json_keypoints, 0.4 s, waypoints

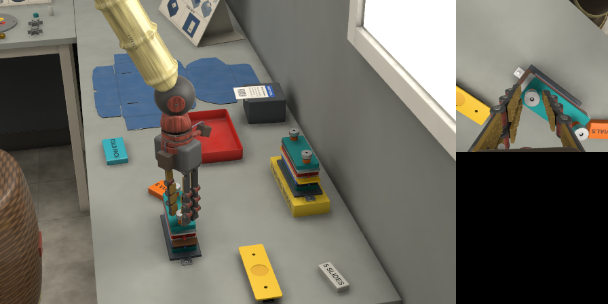R 510 -28 113, 0 0 -100, -65 76 0, 35. Base. Camera 361 -1373 1059, 16 84 -51, 98 -19 -1
{"arm": {"points": [509.8, -28.2, 232.5, 528.0, -49.5, 112.6, 492.3, -7.4, 112.4]}, "base": [0.0, 0.0, 0.000]}

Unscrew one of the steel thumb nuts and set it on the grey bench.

{"arm": {"points": [509.9, -27.5, 232.4, 514.3, -47.0, 112.5, 506.3, -8.6, 112.4]}, "base": [0.4, -0.3, 0.000]}
